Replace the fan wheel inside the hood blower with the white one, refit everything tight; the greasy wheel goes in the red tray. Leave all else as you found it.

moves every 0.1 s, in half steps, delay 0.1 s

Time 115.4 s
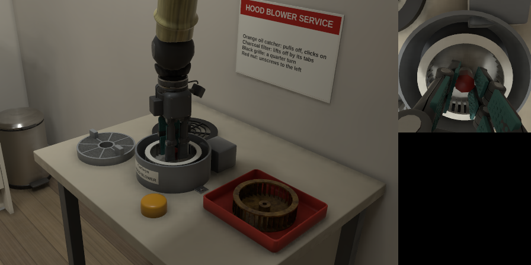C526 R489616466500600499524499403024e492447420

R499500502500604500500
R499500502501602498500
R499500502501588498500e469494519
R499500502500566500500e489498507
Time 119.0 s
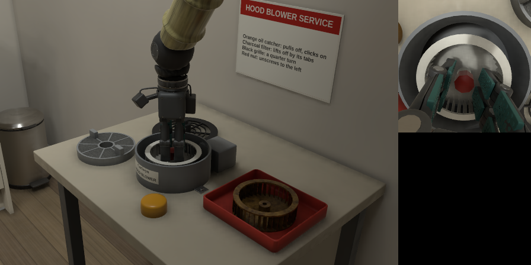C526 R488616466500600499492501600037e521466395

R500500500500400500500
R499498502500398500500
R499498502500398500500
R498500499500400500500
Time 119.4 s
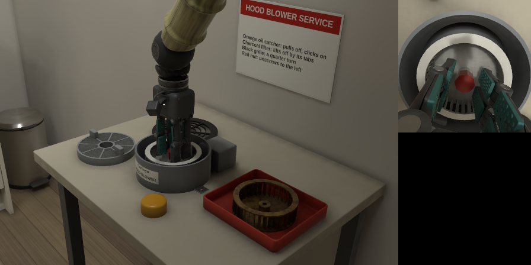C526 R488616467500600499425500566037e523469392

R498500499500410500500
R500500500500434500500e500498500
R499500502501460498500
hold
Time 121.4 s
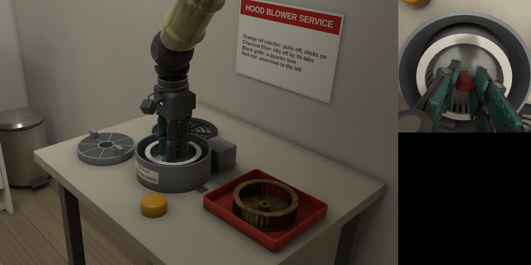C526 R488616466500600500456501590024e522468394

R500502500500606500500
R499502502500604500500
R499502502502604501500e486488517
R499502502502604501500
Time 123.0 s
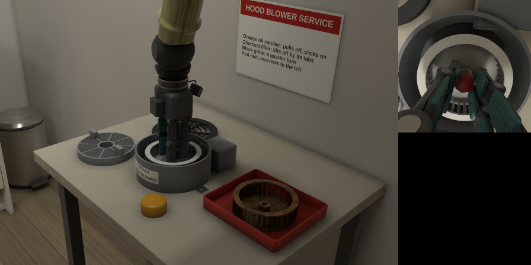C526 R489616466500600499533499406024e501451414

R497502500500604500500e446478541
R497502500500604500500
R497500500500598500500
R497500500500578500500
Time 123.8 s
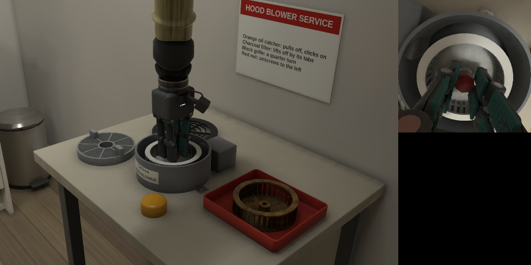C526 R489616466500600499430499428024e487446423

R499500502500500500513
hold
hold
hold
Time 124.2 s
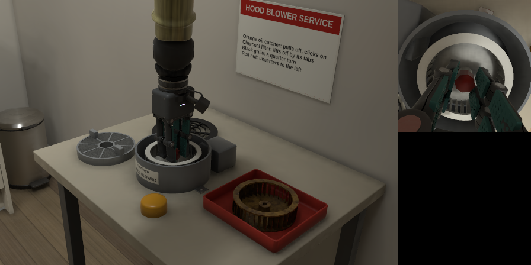C526 R489616467500600499430499429037e487446423

R498500499500492500500
R498500499500478500500
R498500499500456500500
R500498500500426500500
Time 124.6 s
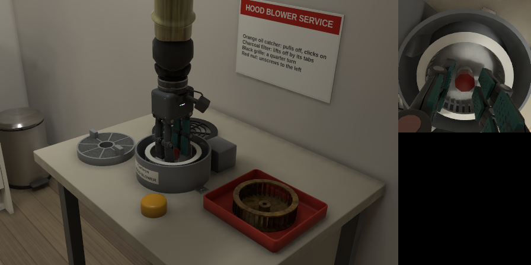C526 R488616467500600499439499421037e490446422

R500498500500402500500
R500500500500394500500
R500500500500394500500e546520466
R500500500500392500500
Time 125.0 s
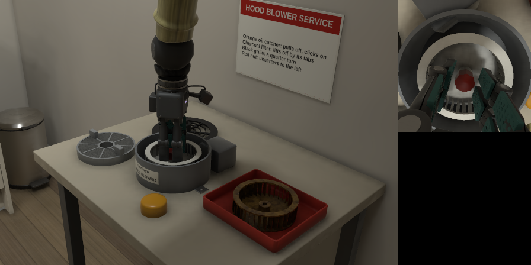C526 R488616467500600499497499400037e498449416

R500500500502392501500
R500500500502394501500e543524463
R501500498500394500500
R498500499500392500500
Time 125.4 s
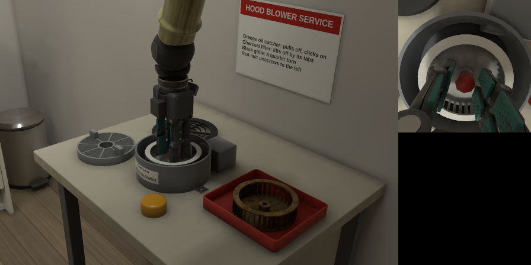C526 R488616467500600499571500429037e507455408

R499500502500392500500
R500500500500396500500e523522478
R500500500500398500500
R500498500502398501500
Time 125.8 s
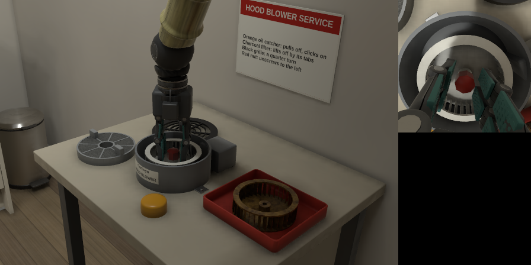C526 R488616467500600499600500502037e514460402

R498498499502404501500
R498500499500428500500
R499500502500456500500
R499500502500478500500
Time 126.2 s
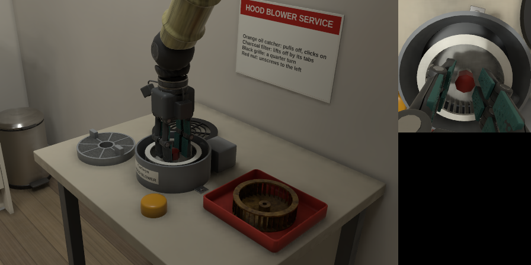C526 R488616466500600499574501567037e519464398

hold
hold
R500500500500502500476
hold
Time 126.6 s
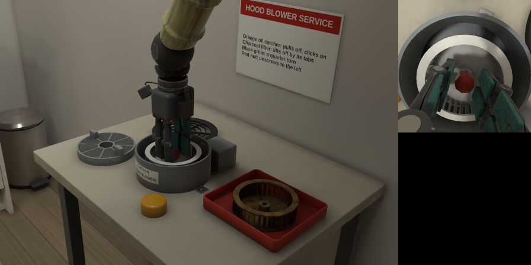C526 R488616467500600500570501572037e519464397

hold
hold
R500500500500504500490
R500500500500516500490
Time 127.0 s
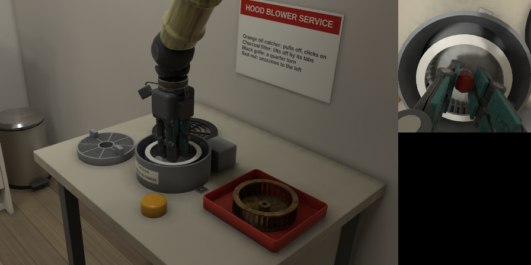C526 R488616467500600499570501571024e519464397

R500502500500536500500e489492514
R500502500500566500500
R500502500500588500500
R500502500500598500500
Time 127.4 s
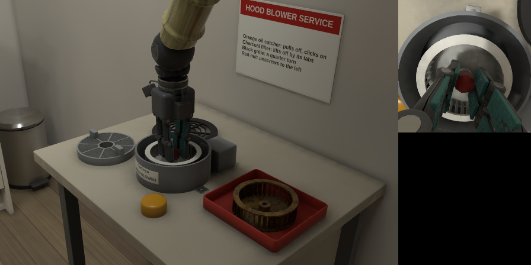C526 R488616467500600500587501549024e517462399

R498502499500600500500
R498502499500600500500
R497502500500600500500e471480528
R497502500500600500500
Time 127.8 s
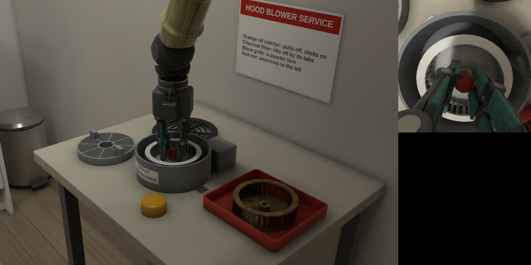C526 R489616467500600500594500467024e511457405

R497502500500600500500
R497502500500600500500e462476533
R496502502500596500500
R496502502500580500500
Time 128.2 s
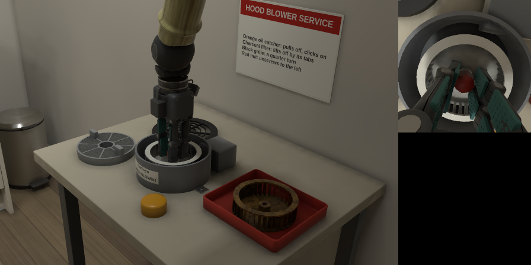C526 R489616466500600499546499411024e504452411

R496502502500564500500
R496502502500558500500
R496502502500552500500e470488524
R497502503500534500500
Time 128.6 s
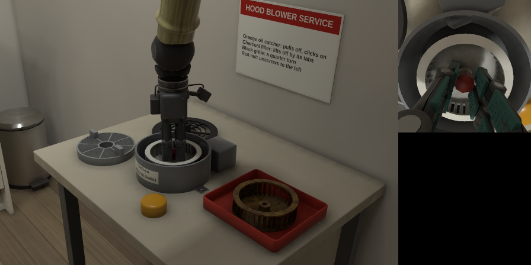C526 R489616466500600499506499400025e500450415

hold
R499500502
hold
R499500502500506500520
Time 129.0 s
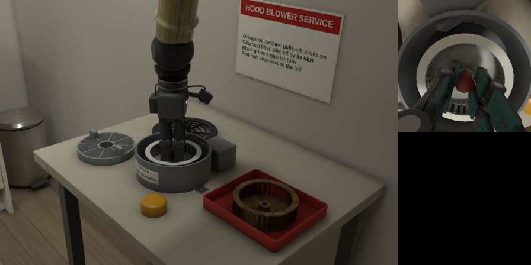C526 R489616466500600499493499400024e497449416

hold
hold
hold
R498494499
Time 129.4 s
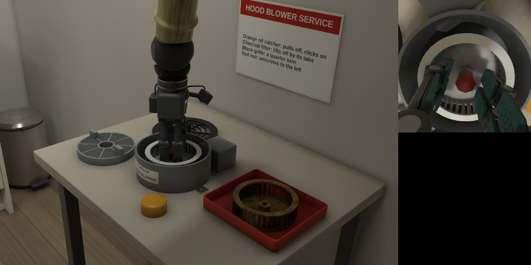C526 R488616467500600499491499400044e497449417

R498470499
R499446504500496500510
R502444517500488500500
R502458533500474500500
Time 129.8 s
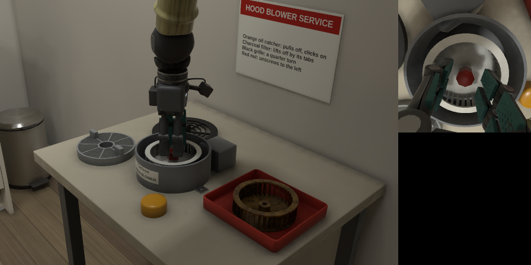C526 R489610467500600499492499400049e498444414

R505476551500452500500
R503488565500432500500
R505494569500424500500
R505496569500422500500e521550497
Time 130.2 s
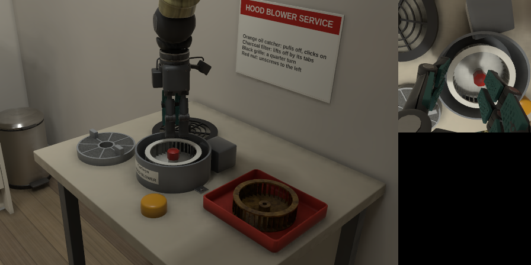C526 R489604477500600499526499403054e503447410

R505498569502422501500e516554503
R505500569500420500500e509554508
R505502569500420500500
R505504569502422501500
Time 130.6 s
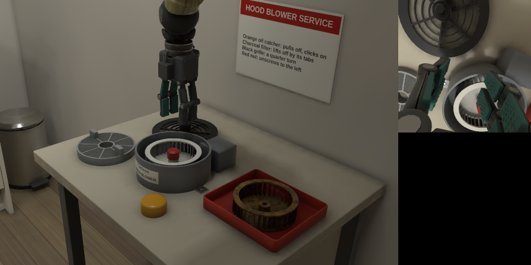C526 R490603492500600499576499435054e507459411

R506506568503422500500
R506506568503420500500
R504508568501420498500
R503512565501426498500
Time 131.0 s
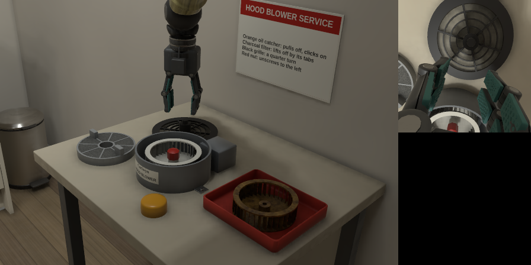C526 R492605508500600499599500489054e506473414

R501514555501442498500
R502514541501460498500
R501508521503480500500
hold
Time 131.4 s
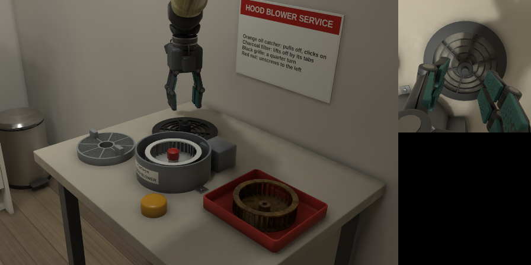C526 R493607520500600499594500533054e501484419

R498498499500500500500
R497500500
hold
R501504498
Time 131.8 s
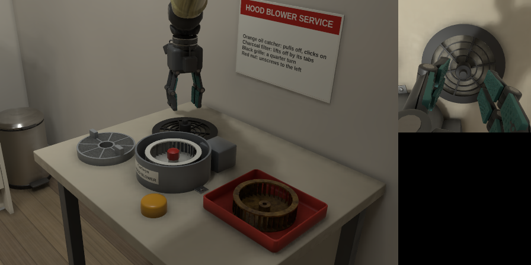C526 R493608520500600499593501535054e501485420

R503524490
R503546484
R502560488e493534505
R500560497e485536511
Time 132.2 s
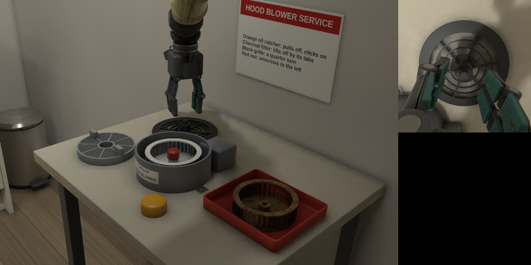C526 R493613519500600499594500535054e501488420

R499546502e488534508
R498530499
R500512500
hold
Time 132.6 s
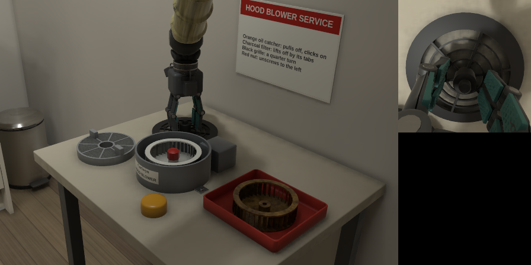C526 R493623518500600499594501535054e499495421

hold
R498500499500500500464
hold
hold
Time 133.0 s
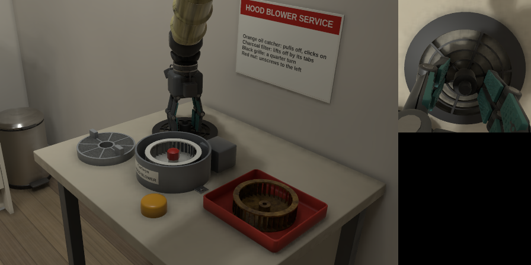C526 R493624518500600499594501535050e499495421

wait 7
R500498500
hold
hold
R500494500
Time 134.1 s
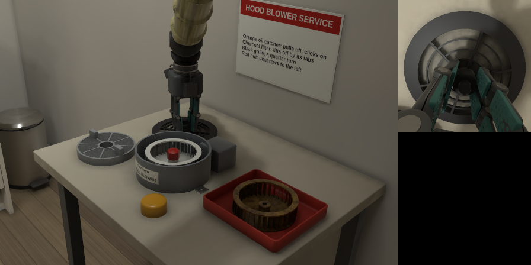C526 R493624518500600499594501535029e499495421

R500468497501496498500
R499438494500492500500
R499414486500480500500
R498406475500466500500
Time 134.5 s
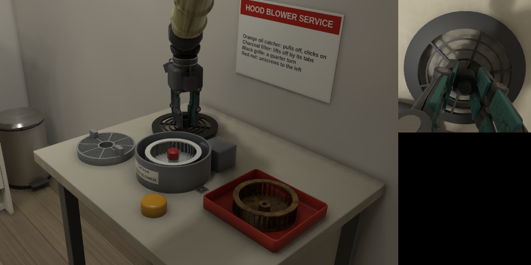C526 R493617518500600500592500538029e501489420

R496410458499460502500
R494422441499458502500
R491442423499456502500e544436443
R491458410497456500500
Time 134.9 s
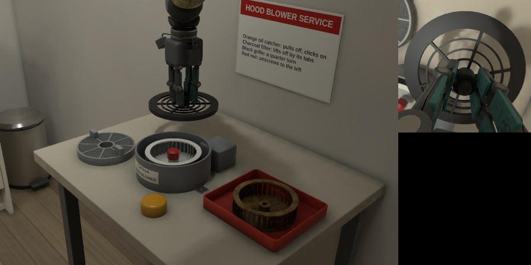C526 R492599509500600500578499562029e510473410

R491480401497458500500
R490496399497458500500
R490512399499458502500
R491524401499458502500
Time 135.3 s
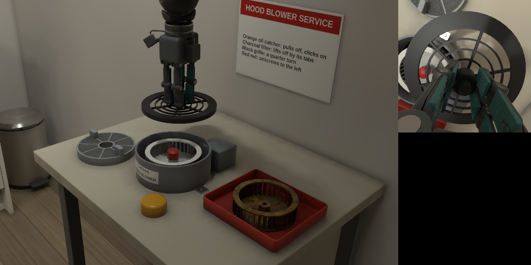C526 R490593488501600500554500584029e519463396

R491536410497462500500
R491544426497470500500
R496544455499482502500
R498538480
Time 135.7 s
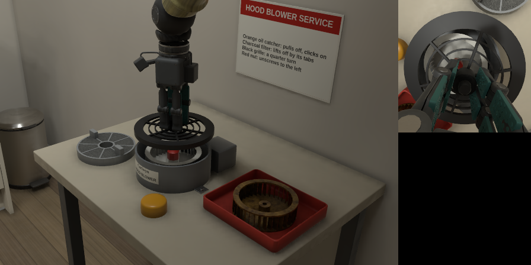C526 R489600469500600500529500596029e526464386

R498522496
hold
hold
hold
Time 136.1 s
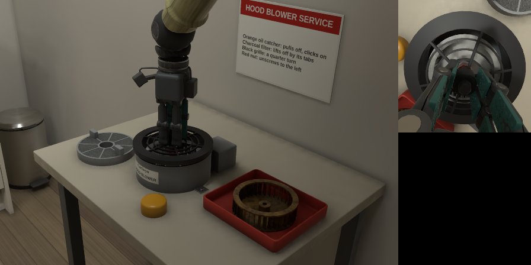C526 R488606467499600499526501597029e526467386

R501504498
R501510498
R500512500
R499510502
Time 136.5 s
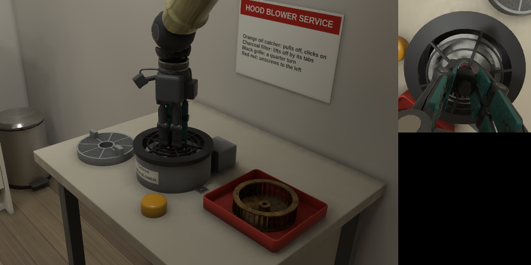C526 R489607466499600499526501597029e526467386

R500508500
hold
R500502497
hold
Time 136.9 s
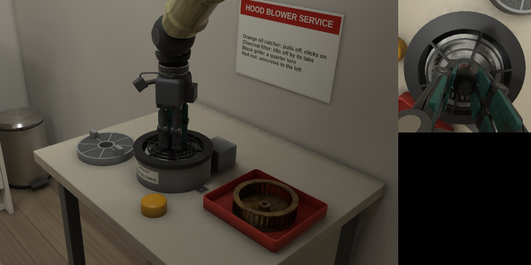C526 R489609466499600499526501597029e526468387

hold
R500502500501514498500
R500502500501534498500
R500502500501556498500
R500502500500574500500
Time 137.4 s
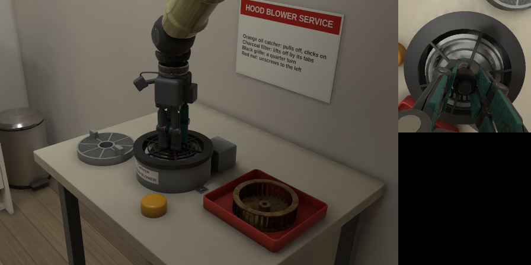C526 R489609466499600500542501591029e526468387

R501502498500582500500
R501502498500584500500
R500502500500584500500
R500502500500584500500
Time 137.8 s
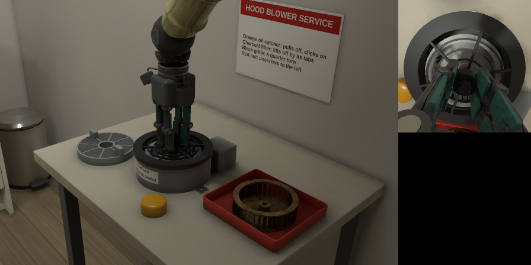C526 R489609466500600500587500550029e525467388

R500502500500584500500
R500500500500582500500
R501500498500572500500
R501500498500562500500
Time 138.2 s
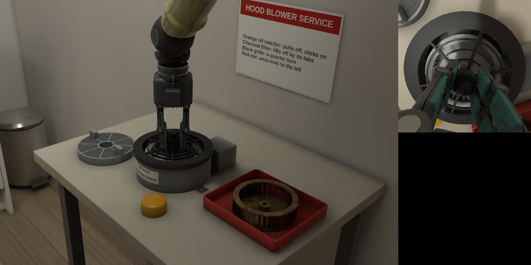C526 R488609466500600500600500492029e524465390

R501500498500560500500
R500500500500558500500
R500500500498538499500
hold
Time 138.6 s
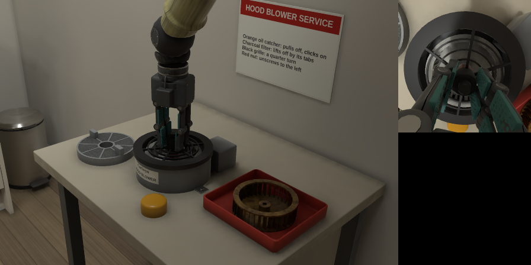C526 R488609466500600500591500458029e523464390

hold
R501500498500508500525
hold
hold
hold
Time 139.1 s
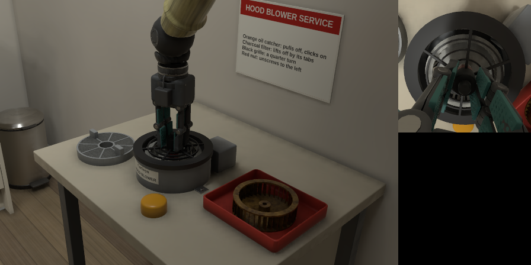C526 R488609466500600500589500454029e523464390

hold
hold
hold
R496500502
